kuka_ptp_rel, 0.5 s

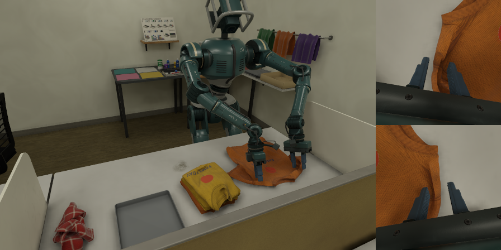R joints 76 16 -110 62 66 -50 -7, 609 -109 42, 38 -1 -93, 86 -37 35, 34. L joints 81 15 -121 63 -106 44 -6, 609 120 39, 37 1 -93, -86 -36 -35, 34. Torso joints 429. Base. Camera 1232 -681 706, -83 32 -46, 36 93 0

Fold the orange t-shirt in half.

R: PTP_REL {A1 5.93, A2 6.06, A3 1.98, A4 13.76, A5 0.07, A6 -6.70, A7 6.31}
R: GRIP(37.1)
L: PTP_REL {A1 8.73, A2 4.44, A3 -0.86, A4 13.05, A5 1.05, A6 5.51, A7 1.79}
L: GRIP(36.9)
SET_torso({t1 -1.3})
